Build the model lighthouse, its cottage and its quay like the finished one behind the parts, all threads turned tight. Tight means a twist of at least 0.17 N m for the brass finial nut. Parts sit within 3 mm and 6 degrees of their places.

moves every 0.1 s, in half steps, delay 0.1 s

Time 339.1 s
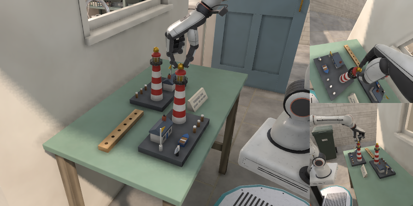C531 R523592483501600499400501497008t521546676i522588678m509563599r486559588l469558579e646528441

Rt493498500i507501500
Rt487503500i513497500
R501498502t484508500i515493500
Rt489509500i510492500
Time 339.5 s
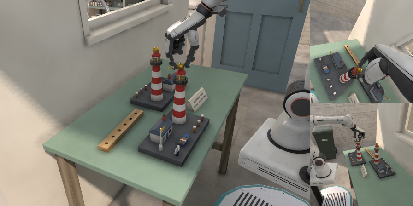C531 R524592482501600499400501497012t514543676i530590678m509563599r486559588l469558579e646528441

Rt497509499i503492499
Rt504508499i497492498
Rt507508499i495492498
Rt507504500i496495499
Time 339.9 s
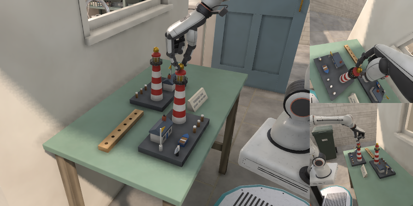C531 R524592482501600499400501497000t505553676i539580677m509563599r486559588l469558579e646528441

Rt507504500i496495499
Rt508503499i496496498
Rt509503499i494496498
Rt510503498i493496497
